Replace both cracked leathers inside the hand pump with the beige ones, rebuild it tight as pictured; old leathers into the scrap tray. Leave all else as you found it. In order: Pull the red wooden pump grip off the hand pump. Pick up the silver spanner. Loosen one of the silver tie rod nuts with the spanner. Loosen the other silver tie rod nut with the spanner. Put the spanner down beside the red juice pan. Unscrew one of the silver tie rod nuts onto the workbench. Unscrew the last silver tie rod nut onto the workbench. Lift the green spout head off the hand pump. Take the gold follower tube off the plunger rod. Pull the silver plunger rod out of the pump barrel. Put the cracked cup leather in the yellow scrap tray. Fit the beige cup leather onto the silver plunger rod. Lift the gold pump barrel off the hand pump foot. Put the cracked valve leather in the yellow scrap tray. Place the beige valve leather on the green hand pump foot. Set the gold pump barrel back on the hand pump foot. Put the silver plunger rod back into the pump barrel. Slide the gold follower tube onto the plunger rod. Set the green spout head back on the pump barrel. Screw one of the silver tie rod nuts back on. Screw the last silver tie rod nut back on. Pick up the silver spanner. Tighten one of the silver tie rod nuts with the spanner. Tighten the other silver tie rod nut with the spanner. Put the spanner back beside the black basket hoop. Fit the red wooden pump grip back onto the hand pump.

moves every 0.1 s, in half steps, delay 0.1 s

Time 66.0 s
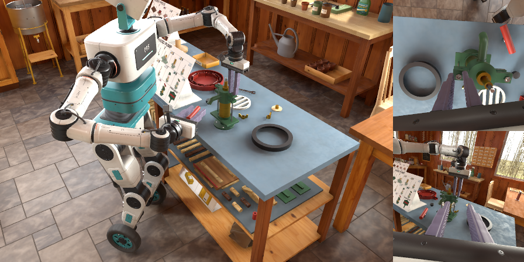C537 R503680524547514587588500453040e397658471 L546710608500600500438500578020e520641679

L500500500500614500500
L500500500500614500500
L500500500500606500480
L500500500500564500500
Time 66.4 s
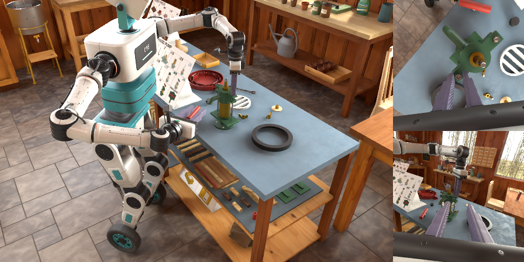C537 R503680524547514587588500453040e397658471 L546710608500600500529500596020e520643679

L500500500500522500500
hold
L500500500500490500500
L500500500500450500500e498488502
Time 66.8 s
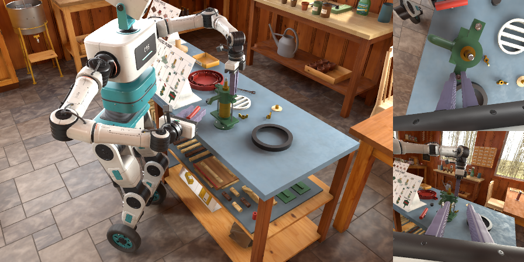C537 R503680524547514587588500453040e397658471 L546710608500600500546500589012e520643679

L500500500500408500500
L500500500500390500500
L500500500500388500500
L500500500500388500500
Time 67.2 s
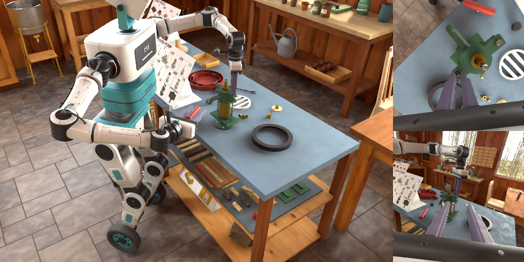C537 R503680525547514587588500453040e397658471 L546710608500600500479500598012e520641679

L500500500500386500500
L500500500500386500500
L500500500500388500500e498488500
L500500500500388500500
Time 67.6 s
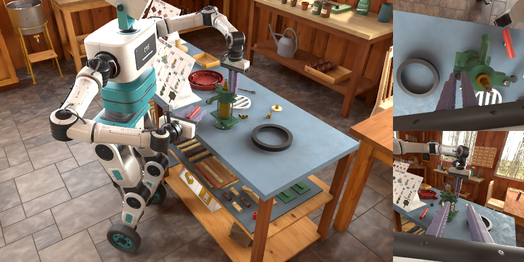C537 R503680525547514587588500453040e397658471 L546710608500600500418500557012e520641679

L500500500500386500500
L500500500500386500500
L500500500498386500500
L500500500498386500500e498486500
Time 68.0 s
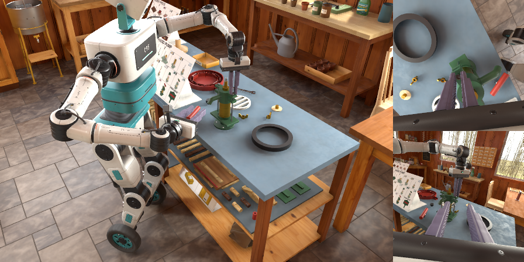C537 R503680524547514587588500453040e397658471 L545710608500600500407500463012e520639679

L500500500500388500500
L500500500500388500500
L500500500500386500500
L500500500500386500500
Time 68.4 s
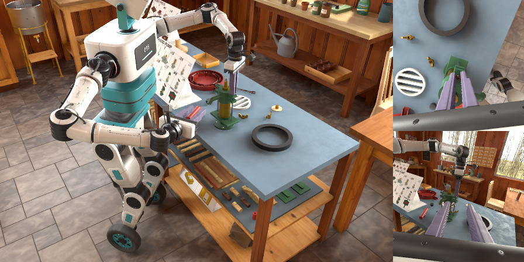C537 R503680524547514587588500453040e397658471 L545710608500600500468500405012e520636678

L500500500500386500500
L500500500500386500500e499486494
L500500500500386500500
L500500500500388502500
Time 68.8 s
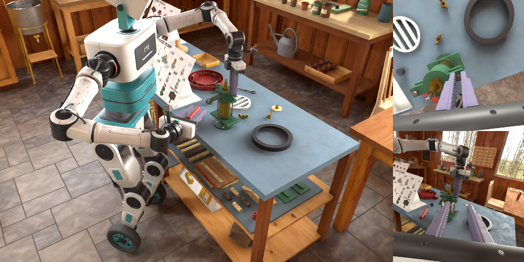C537 R503680524547514587588500453040e397658471 L545710608500600500553500415012e519634678

L500500500500388502500
L500500500500386500500e496484496
L500500500500394500510
L500500500500436500508
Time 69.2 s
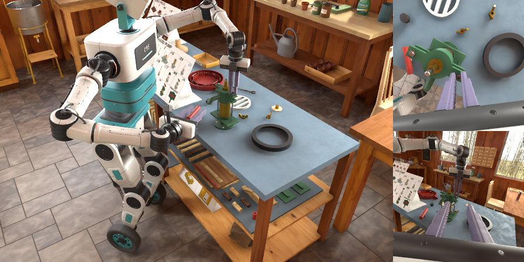C537 R503680525547514587588500453040e397658471 L545710608500600500599500485012e518631677

L500500500500478500500
hold
L500500500500508500500
L500500500500550500500
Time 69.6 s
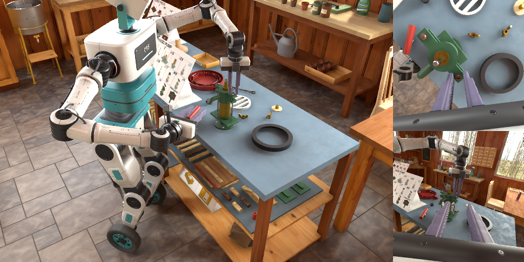C537 R503680525547514587588500453040e397658471 L546710608500600500600500503020e518631677

L500500500500592500500
L500500500500610500500
L500500500500614500500
L500500500500614498500e502506500
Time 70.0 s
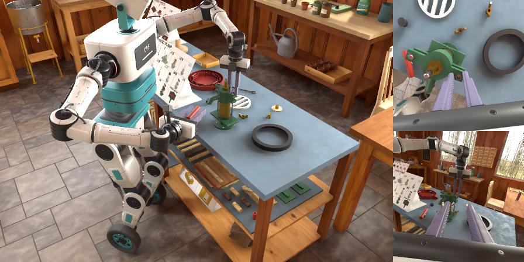C537 R503680524547514587588500453040e397658471 L545710608500600500579500439020e519634678

L500500502500612498500
L502500502500612500500
L500500500500614500500
L500500498500614500500
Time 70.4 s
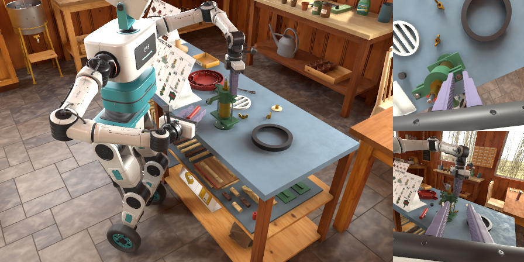C537 R503680524547514587588500453040e397658471 L546710608500600500505500400020e520636678

L500500500500614500500e500502500
L500500500500614500500
L500500500500612500500
L500500500500612500500
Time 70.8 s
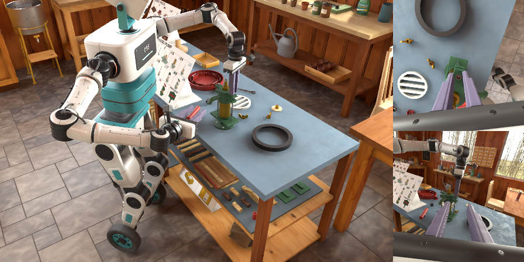C537 R503680524547514587588500453040e397658471 L545710608500600500426500433020e520638678

L500500500498614500500
L500500500500614500500
L500500500500612500500
L500502500500614500500e500502502
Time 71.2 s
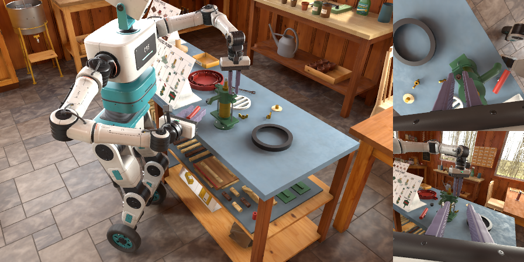C537 R503680525547514587588500453040e397658471 L546710608500600500401500513020e520640679

L500500500500614500500
L500498498500612500500
L500500500500612500500
L500500500500614500500
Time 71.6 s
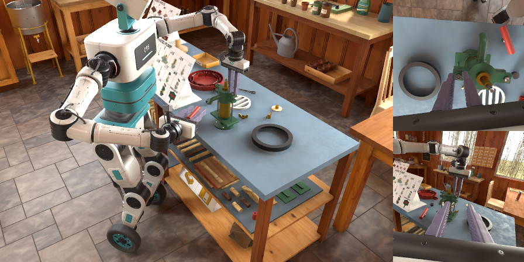C537 R503680524547514587588500453040e397658471 L546710608500600500446500584020e520641679

L500502500500614500500
L500502500500614500500e500500500
L500500500500606498480
L500498500500564498500
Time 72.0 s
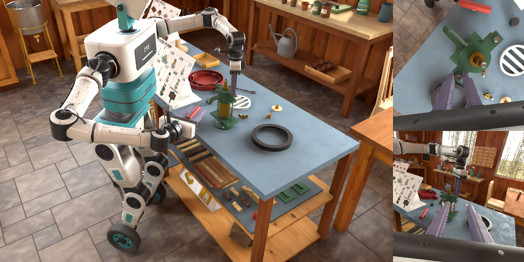C537 R503680524547514587588500453040e397658471 L546710608500600500529500596020e520642679

L500500500500522500500
hold
L500500500
hold
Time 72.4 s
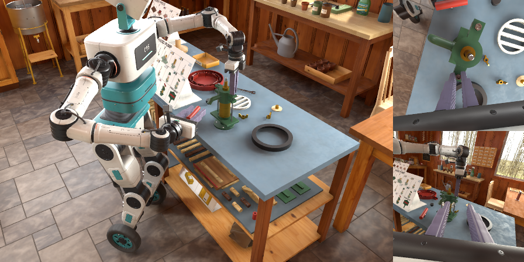C537 R503680524547514587588500453040e397658471 L546710608500600500547500588012e520642679

hold
hold
L500500500500450500500
L500500500500402500500
L500500500500388500500
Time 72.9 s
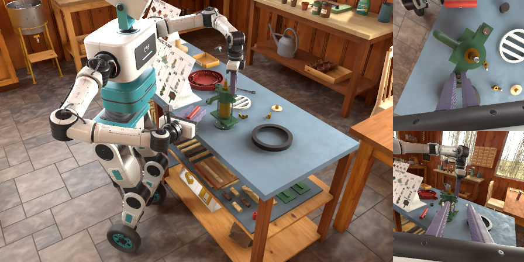C537 R503680524547514587588500453040e397658471 L546710608500600500522500598012e520642679

L500500500500388500500e498488502
L500500500500388500500
L500500500500386500500
L500500500498386500500
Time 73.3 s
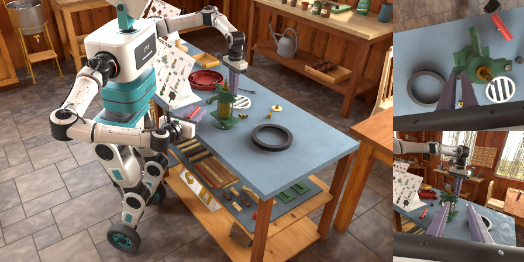C537 R503680524547514587588500453040e397658471 L546710608500600500432500573012e520640679

L500500500498388500500
L500500500500388500500
L500500500500386500500e498488498
L500500500498386500500
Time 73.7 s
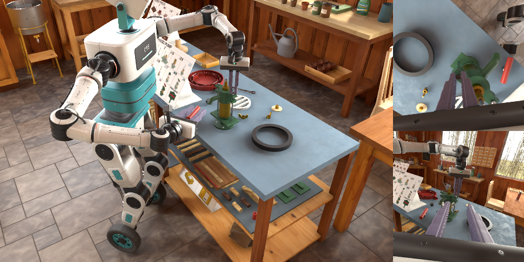C537 R503680524547514587588500453040e397658471 L546710608500600500400500495012e520639678

L500500500500386500500
L500500500500386502500
L500500500500386500500e498488500
L500500500500388500500
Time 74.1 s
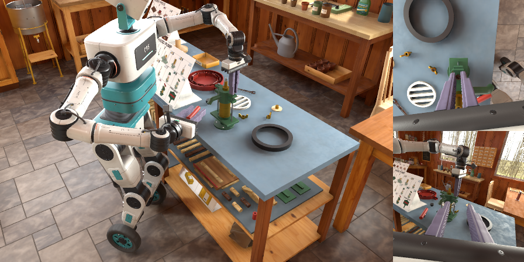C537 R503680524547514587588500453040e397658471 L545710608500600500440500420012e520637678

L500500500500388500500
L500500500500386500500
L500500500500386500500
L500500500500386500500e496484498
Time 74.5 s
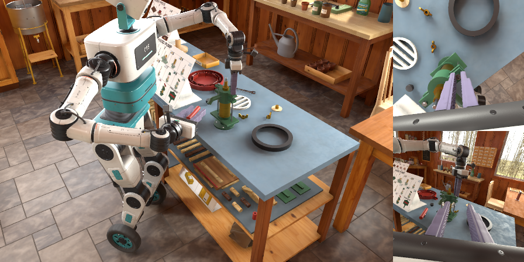C537 R503680524547514587588500453040e397658471 L545710608500600500523500403012e519636678

L500500500500386500500
L500500500500388500500
L500500500500388500500
L500500500500386500500
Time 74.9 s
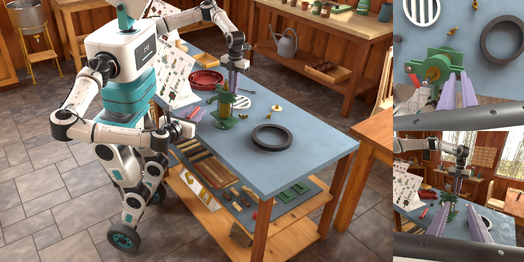C537 R503680524547514587588500453040e397658471 L545710608500600500589500454012e519633678

L500500500500394500510
L500500500500436502508
L500500500500478502500
hold
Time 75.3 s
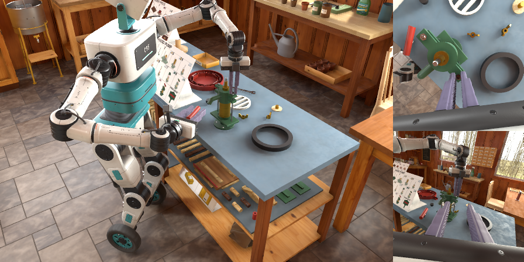C537 R503680525547514587588500453040e397658471 L546710608500600500600500504012e519632677

hold
hold
L500500500500508500500
L500500500500546500500e500498500
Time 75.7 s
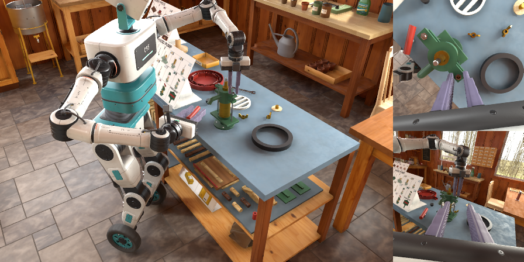C537 R503680524547514587588500453040e397658471 L546710608500600500600500502020e519632677

L500500500500588500500
L500500500500606498500
L500502502500608498500
L500500500500610500500
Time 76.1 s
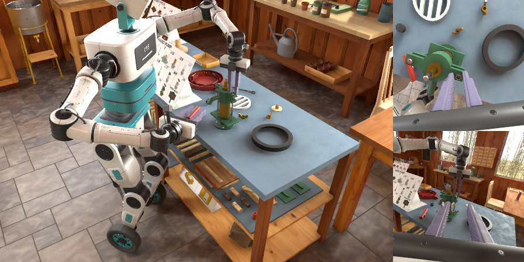C537 R503680524547514587588500453040e397658471 L545710608500600500575500433020e519634678

L500500500500610500500
L502500500500608500500
L500500500500608500500e500502502
L500500500500608500500
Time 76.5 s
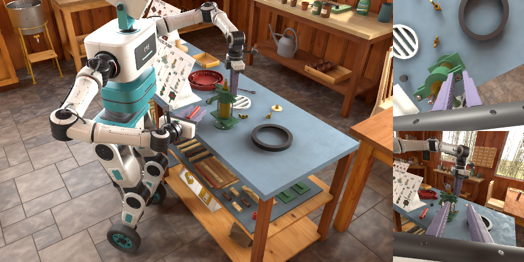C537 R503680525547514587588500453040e397658471 L546710608500600500500500400020e519636678

L500500500500608500500
L500500500500608500500
L500500500500610500500
L500500500500610500500
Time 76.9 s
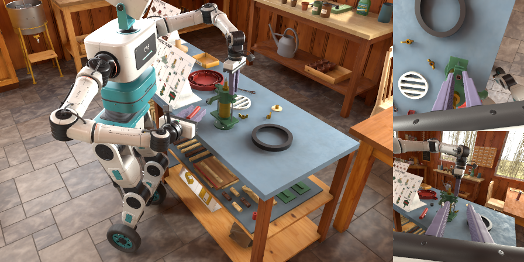C537 R503680525547514587588500453040e397658471 L546710608500600500433500425020e520637678

L500500500500608500500
L500500500500608500500e500502502
L500500500500608500500
L500500500500610500500
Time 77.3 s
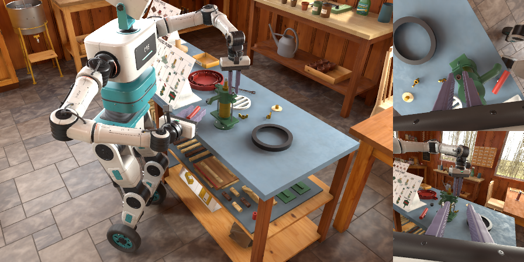C537 R503680524547514587588500453040e397658471 L546710608500600500400500510020e520639678

L500500500500610500500
L500500500500608500500
L500500500500600500480
L500502500500562500500
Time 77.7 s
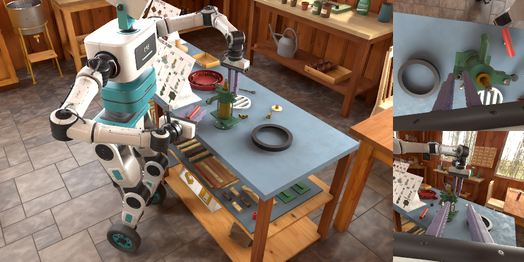C537 R503680524547514587588500453040e397658471 L546710608500600500439500579020e520641679

L500500500500522500500
hold
L500500500500490500500
L500498500500450500500e498488500
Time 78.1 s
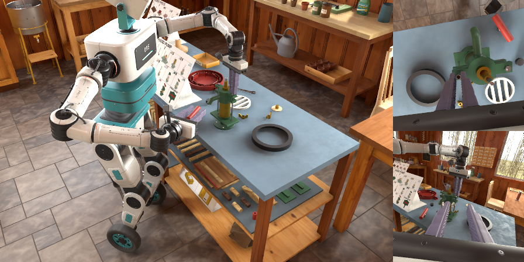C537 R503680524547514587588500453040e397658471 L546710608500600500445500583012e520642679

L500498500500408500500
L500498500500390500500
L500498500500386500500
L500498500500386500500
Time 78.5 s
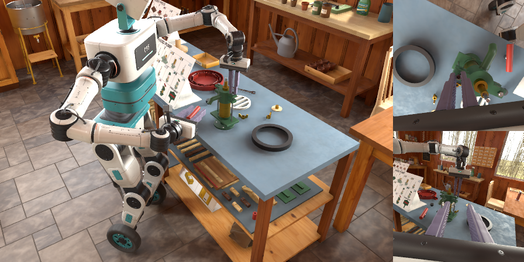C537 R503680525547514587588500453040e397658471 L546710608500600500402500520012e520640679

L500498498500386500500e498488500
L500498498498386500500
L500498498498386500500
L500498500500388500500
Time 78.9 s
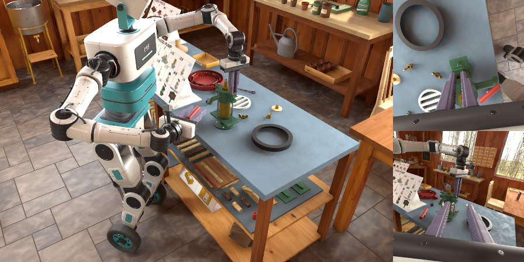C537 R503680525547514587588500453040e397658471 L545710608500600500415500447012e520638678

L500498500500388500500e498488498
L500498500500386500500
L502498500500386500500
L502498500500386500500
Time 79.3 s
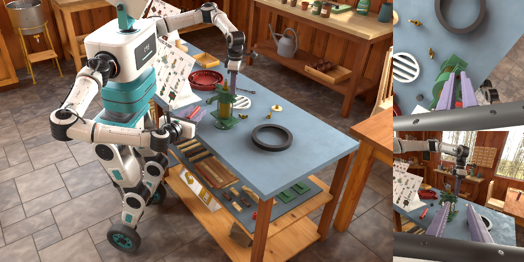C537 R503680524547514587588500453040e397658471 L545710608500600500486500401012e520636678

L502498500500386500500e496482498
L502498500500386500500
L502498500500394500500
L500496500500434500500
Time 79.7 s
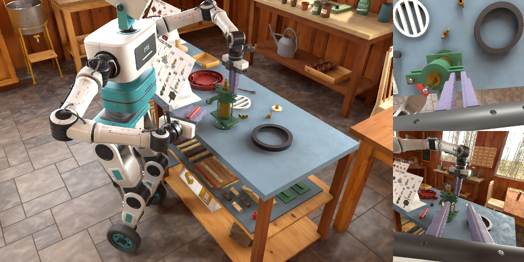C537 R503680524547514587588500453040e397658471 L546710608500600500573500432012e519633678

L500494500
hold
L500498500500500500500
hold
